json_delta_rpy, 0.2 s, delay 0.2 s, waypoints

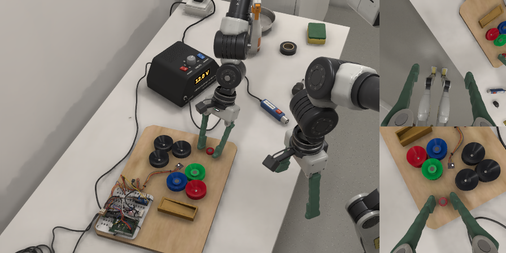R 575 -346 31, 35 20 -91, 50 -87 0, 40. L 513 10 240, 0 0 -100, 0 -100 0, 124. Camera 963 550 1169, -23 -64 -73, -93 37 -3

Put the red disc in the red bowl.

{"right": {"position": {"x": 0.0, "y": 0.1, "z": -1.0}, "grip": 0.16}, "left": {"position": {"x": 0.1, "y": -0.5, "z": -0.2}, "rotation": {"roll": 0.1, "pitch": -0.1, "yaw": 0.0}}}
